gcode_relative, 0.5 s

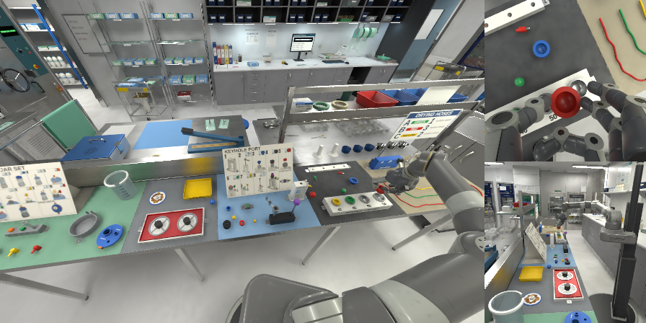R 707 -453 144, 31 -3 -95, -13 -99 -2, 47, tips 0 -35 176, 30 44 178, 0 35 179, -30 -25 119. Base. Camera 21 173 839, 71 16 -68, 21 -98 0

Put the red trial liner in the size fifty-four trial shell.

G91 G1 X12.0 Y-32.9 Z-38.9 A-0.2 B-0.1 C-3.2 S32.2
